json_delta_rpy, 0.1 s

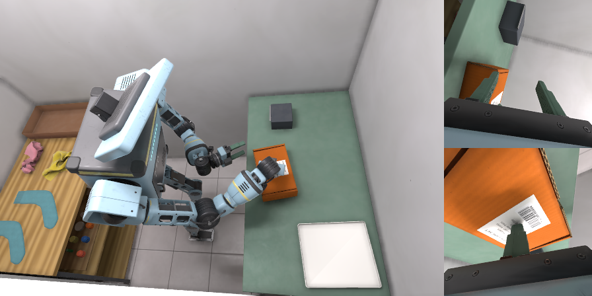R 574 14 91, 10 40 -91, -97 24 0, 0. L 433 112 129, 87 47 -15, 13 7 99, 70. Base. Camera 558 -509 1229, -17 49 -85, 98 2 -19

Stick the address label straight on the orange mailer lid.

{"right": {"position": {"x": -13.4, "y": -1.7, "z": 0.8}}}
